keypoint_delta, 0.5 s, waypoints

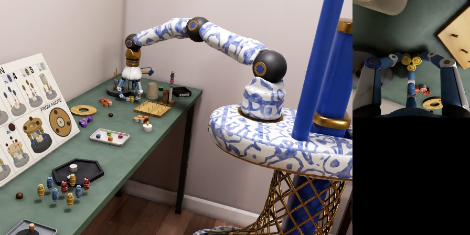R -148 606 1639, 0 100 0, -15 0 -99, 45, tips 0 -30 146, 26 15 146, -26 15 146. Base. Camera 1405, 4 39 92, 99 -10 0

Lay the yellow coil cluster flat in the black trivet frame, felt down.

R500483500497501486502501515t500509497i489493496m511494496
